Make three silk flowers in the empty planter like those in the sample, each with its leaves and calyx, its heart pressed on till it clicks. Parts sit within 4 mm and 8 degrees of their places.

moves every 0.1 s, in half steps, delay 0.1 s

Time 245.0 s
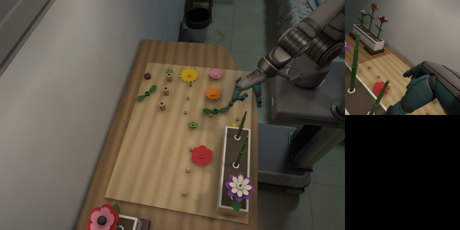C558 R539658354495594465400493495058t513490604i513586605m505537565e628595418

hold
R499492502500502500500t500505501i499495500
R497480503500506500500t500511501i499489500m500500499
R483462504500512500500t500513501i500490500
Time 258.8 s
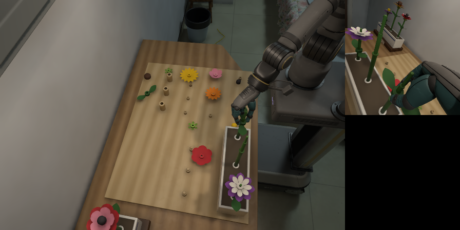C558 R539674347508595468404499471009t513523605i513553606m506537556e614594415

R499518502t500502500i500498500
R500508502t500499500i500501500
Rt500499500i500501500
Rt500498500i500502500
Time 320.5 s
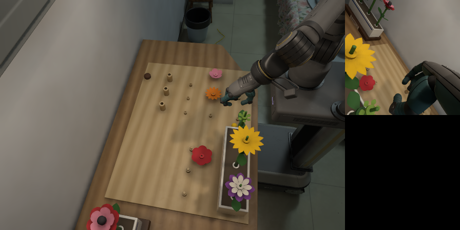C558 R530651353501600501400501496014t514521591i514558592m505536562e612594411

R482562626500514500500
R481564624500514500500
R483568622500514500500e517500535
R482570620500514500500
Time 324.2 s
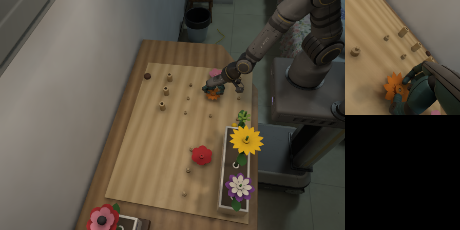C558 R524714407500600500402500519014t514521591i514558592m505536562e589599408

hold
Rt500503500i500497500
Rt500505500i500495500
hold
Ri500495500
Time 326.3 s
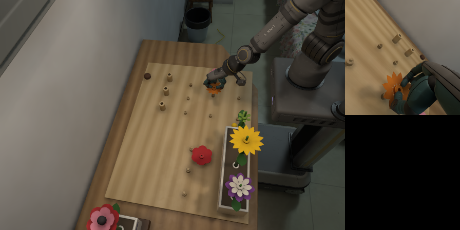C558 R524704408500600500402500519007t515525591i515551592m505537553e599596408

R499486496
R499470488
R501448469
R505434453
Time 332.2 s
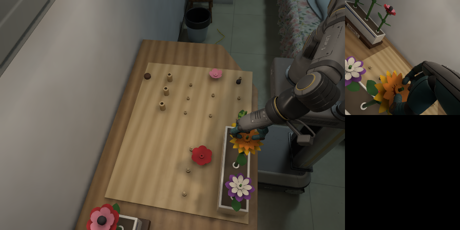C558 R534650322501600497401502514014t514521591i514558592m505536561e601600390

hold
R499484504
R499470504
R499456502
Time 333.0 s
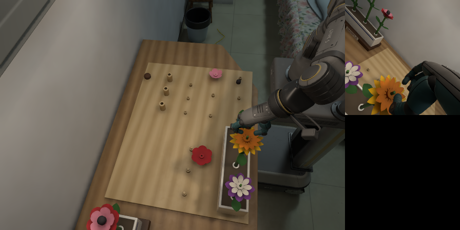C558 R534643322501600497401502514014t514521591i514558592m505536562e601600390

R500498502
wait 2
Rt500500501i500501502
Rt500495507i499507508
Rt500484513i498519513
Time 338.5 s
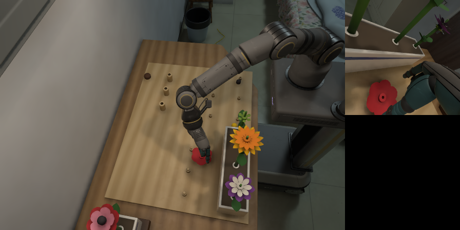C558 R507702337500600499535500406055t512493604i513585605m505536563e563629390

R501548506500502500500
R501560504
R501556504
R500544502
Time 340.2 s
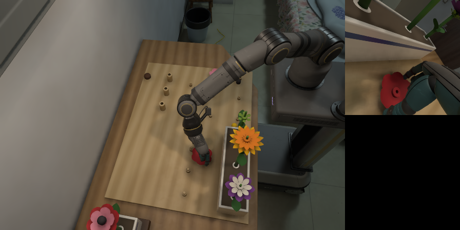C558 R508713337500600500534500406045t512500605i513578606m505537560e561633389

R500464502
R499456502e511482495
R500454502
R500458502
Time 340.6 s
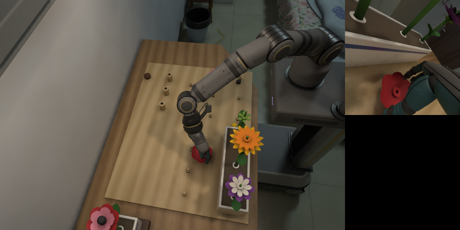C558 R507706337500600500534500406045t512500605i513578605m505537558e562631389

R500472502
hold
hold
hold
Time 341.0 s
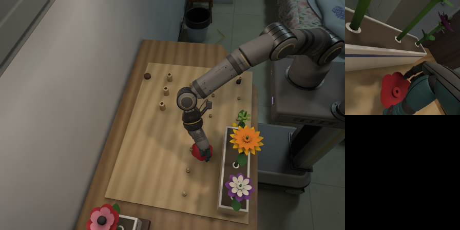C558 R508704337500600500534500406045t512500605i513578605m505537558e563629389

hold
R501484504
R502466508
R504436517502500500500
R508410531
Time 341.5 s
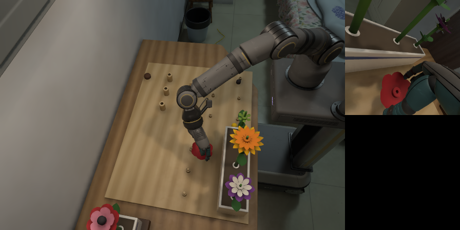C558 R508700338500600500534500406045t512500605i513578605m505537558e564627390

R513388544
R520378555501502498500
R527374559
R535374559
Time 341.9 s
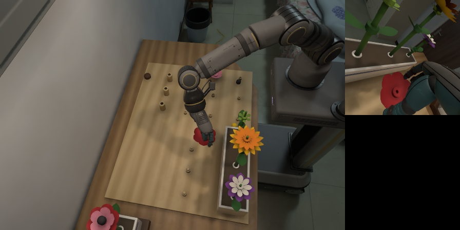C558 R511678347500600501533501406045t512500605i513578605m505537558e570616395

R542374553
R549374548501502498500
R556376534
R563376519501502496500
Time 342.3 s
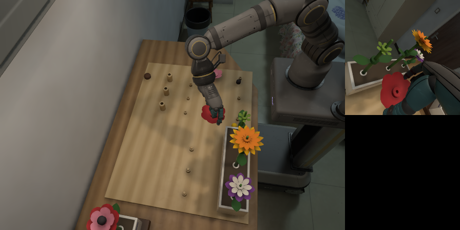C558 R519660353501600501533501405045t512500605i513578605m505537558e581605401

R570380501
R574384484501500496500
R576398465501500498500
R573416453501500498500
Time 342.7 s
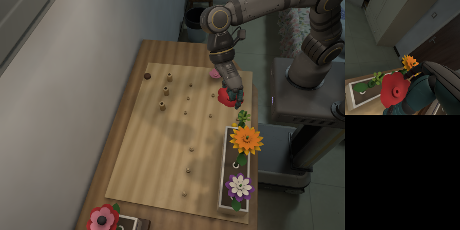C558 R531640351502600502532501405045t512500605i513578605m505537558e590600403

R558450453
R540482463
R521512478
R508528492
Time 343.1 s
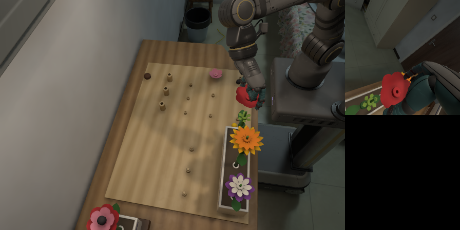C558 R539635344503600502532501405045t512500605i513578605m505537558e595598403

R502524500
R500514502
hold
hold
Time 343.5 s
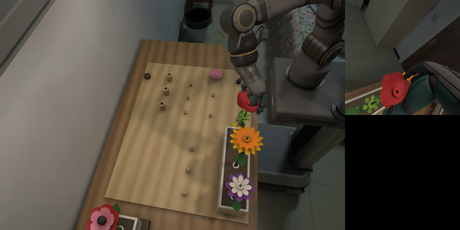C558 R539638344503600502532501405045t512500605i513578605m505537558e595598403

hold
R499510504
R500522508
R502540516
R503552522
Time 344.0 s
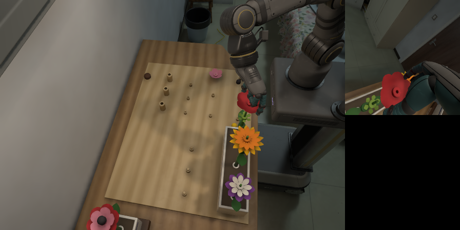C558 R539641345503600502532501405045t512500605i513578605m505537558e596598403

R503556520
R501554512
R499542504
R499532502
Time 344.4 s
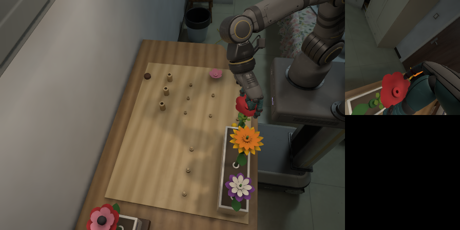C558 R540650347503600502532501405045t512500605i513578605m505537558e597597404

R499524502
R499518502
R500512502
hold
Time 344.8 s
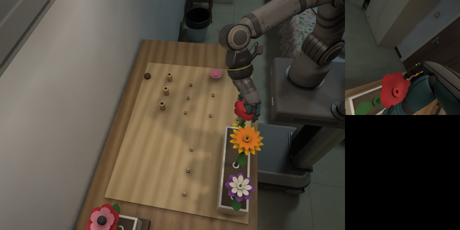C558 R540654347503600502532501405045t512500605i513578605m505537558e596597404

hold
hold
R499510502
R499522502
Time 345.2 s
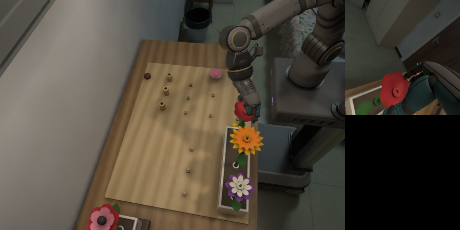C558 R540654347503600502532501405045t512500605i513578605m505537558e596597404

R499530502
R500528502t500503500i500496501m500500499
R500518502t500501500i500499500m500500499
Rt500499500i500501500m500500501
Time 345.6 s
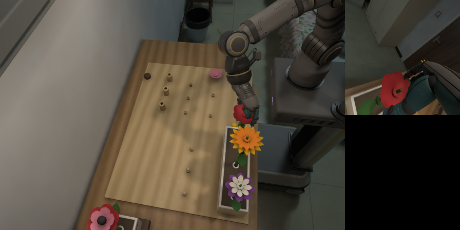C558 R540659347503600502532501405046t512499605i513578605m505537557e596598404

Rt500499500i500501500m500500501
Rt500498500i500502500
Rt500498500i500502500
Rt500497500i500504500
Ri500504500m500500502
Rm500500503
Rm500500503
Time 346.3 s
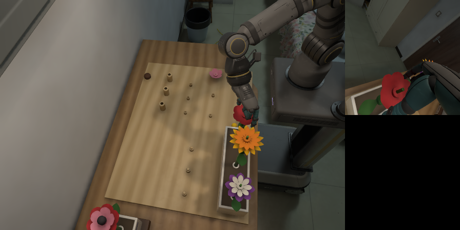C558 R540659347503600502532501405053t512495605i513584605m505536560e596598404

hold
Rm500500501
hold
Rm500500501
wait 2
R499486502
R499468502500502502500t500502500i500497500
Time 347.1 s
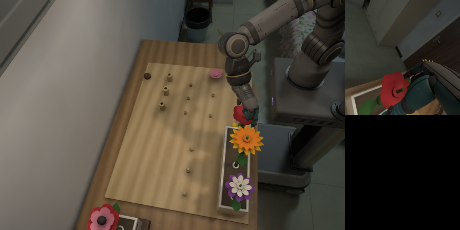C558 R540659347503600502532501405053t512495605i513584605m505536562e596598404

R499436504500506502500t500504500i500495500
R499412511500512500500t500504500i500495500
R496406534500520500500t500504500i500497500
R490418560500528500500i500496500m500500499
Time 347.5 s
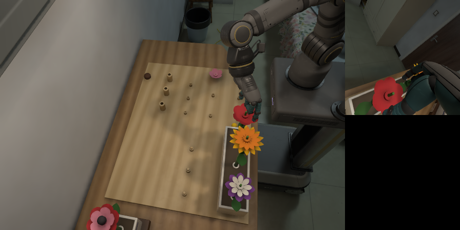C558 R539645349503600502525501403045t512500605i513579605m505536562e599596406

R486452592500536500500t500501500i500499500m499500500
R483488613498542500500t500502500i500497500
R482520620498546500500t500501500i500501500
R482538618500546502500
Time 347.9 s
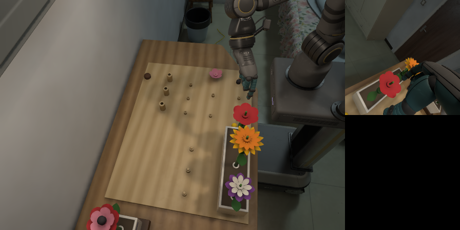C558 R537643367502600500501500400043t512501605i513577605m505536562e607594411

R484548611500548502500m501500500
R485554605500548502500
R486558600500548500500
R485558597500548500500
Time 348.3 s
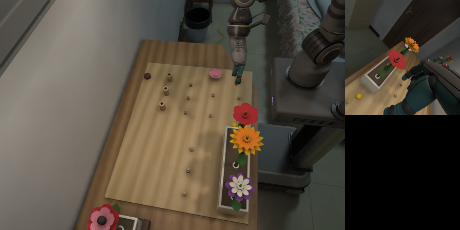C558 R535651382502600500477500403043t512501605i513578605m505536562e615594415

R484560595502548500500e523500517
R486560592502548501500
R487564590502546501500
R487566590500546502500t500499500
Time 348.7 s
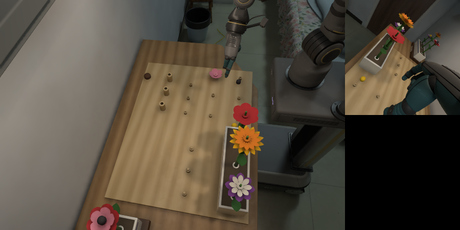C558 R533661398501600500451500413043t512501605i513578605m506536562e618594417

R485568590500546502500
R486572592500548502500
R484576595502548501500
R485580598502548500500
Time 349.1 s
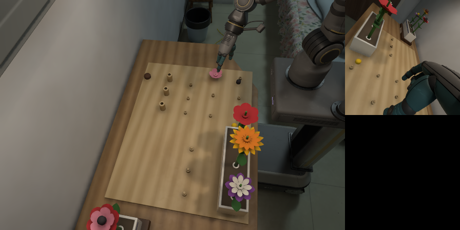C558 R531675415500600499427500432044t512501605i513578605m506536562e617594418

R486586600502546500500
R485590598502544500500
R488590585502538501500
R491584570502530501500
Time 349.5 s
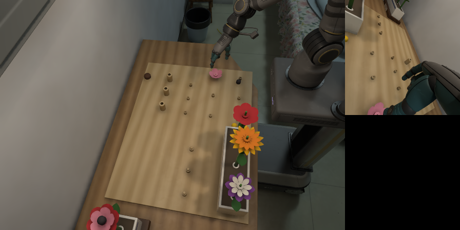C558 R529688429501600500414500449044t512500605i513578605m506536562e607594417

R495568545502520501500
R497552521
R498530507
hold
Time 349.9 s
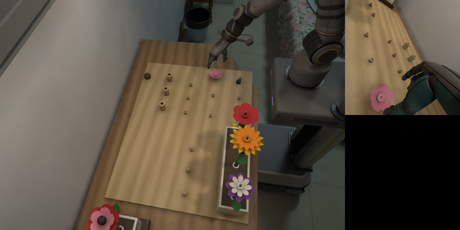C558 R529698434500600501410500457044t512500605i513578605m506536562e598596418

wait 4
R500500498
hold
hold
R498500500
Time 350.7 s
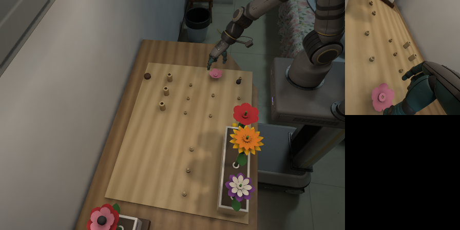C558 R529698434500600501410500457044t512500605i513578605m506536562e598596417

hold
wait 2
R502514501
R502530501
R504552501
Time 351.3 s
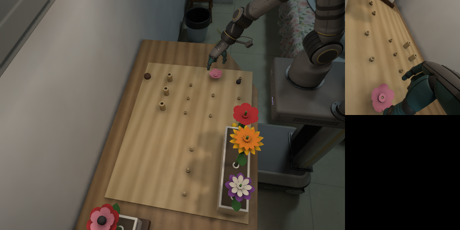C558 R529700434500600501410500457044t512500605i513578605m506536562e596597418

R504562501498500500500
R504558501
R502544501
R500526502
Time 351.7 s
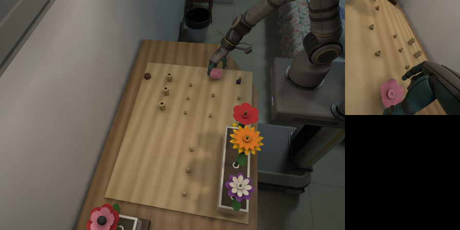C558 R530709434500600500410500457044t512500605i513578605m506536562e588600419

hold
hold
hold
Rt500501500i500497500
Rt500507500i500492500
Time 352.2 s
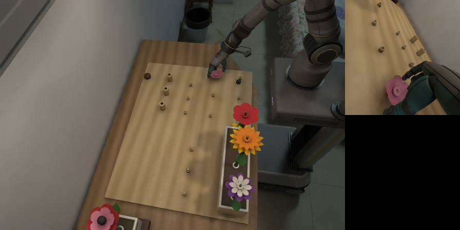C558 R530711434500600500410500457044t512501605i513577605m506536562e587601419

Rt500511500i500488500
Rt500510500i500488500
Rt500501500i500495500
Rt501499500i501498500m500500499
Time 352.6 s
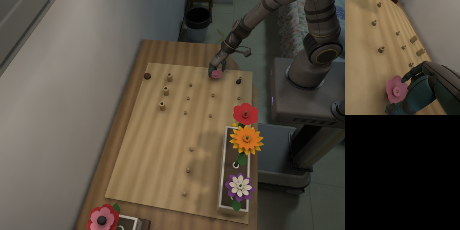C558 R530711434500600500410500457034t512506605i512569605m506536562e587601419

R500498502m500500498
R500490502t500501500i500499500
R500480502m500500498
R500466500
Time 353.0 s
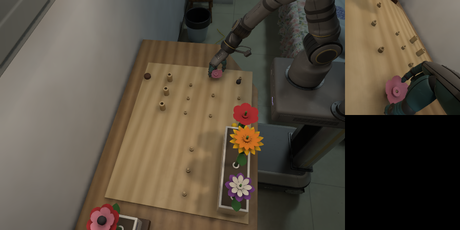C558 R530709434499600500410500457035t513505605i513570605m506537560e588600419

R500456500t500502500i500497500
R498454500m500500499
R498458500
R499472502
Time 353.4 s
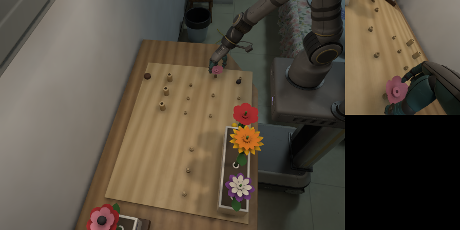C558 R530703434499600500410500457035t513505605i513569606m506537559e594597418

hold
hold
R500500500
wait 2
R493488496
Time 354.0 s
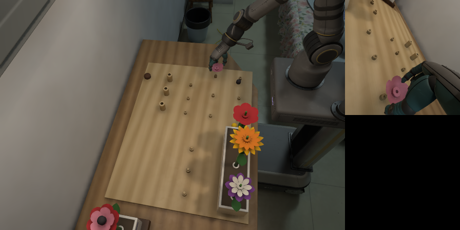C558 R530701434500600500410500457035t513505605i513569606m506537559e596597418

R484476485500502500500
R467456465500504500500
R453442444500506500500
R442428424500508500500
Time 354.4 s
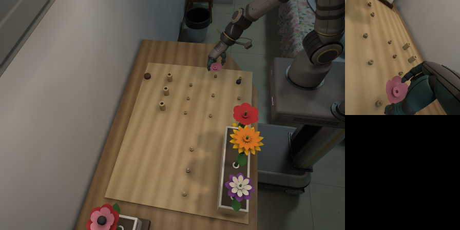C558 R525695429500600500409500459035t513505605i513569606m506537559e599596417

R438422410500510500500
R440418401500510500500
R447418396499510502500
R456418391499512502500
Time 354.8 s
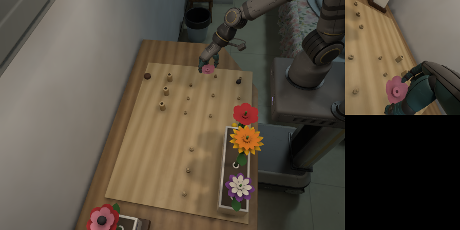C558 R514681412500600500407500464035t513505605i513569606m506537559e604595414

R466416389499512502500
R478414388498514500500
R488414387498514500500
R501416386498514500500
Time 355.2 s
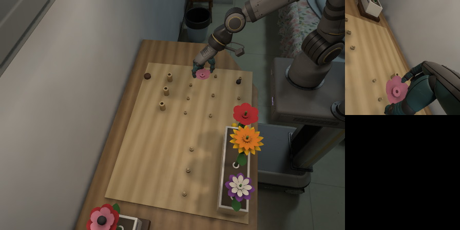C558 R510667393499600500404499471035t513505605i513569606m506537559e608594413

R513418387500514500500
R526420388500514500500
R539420391500514500500
R550422395498512500500
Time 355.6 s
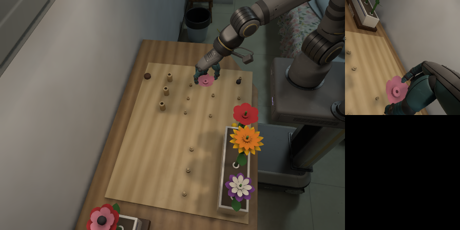C558 R514653374499600501402499478035t513505605i513569606m506537559e611594412

R561426398498512500500
R573430404498512500500
R582436407500512500500
R590446416500510500500
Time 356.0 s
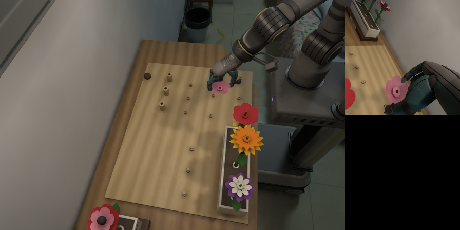C558 R524643359499600500401499484035t513505605i513569606m506537559e614594412

R591456426500508500500
R577478446
R557498463
R531520482500502498500
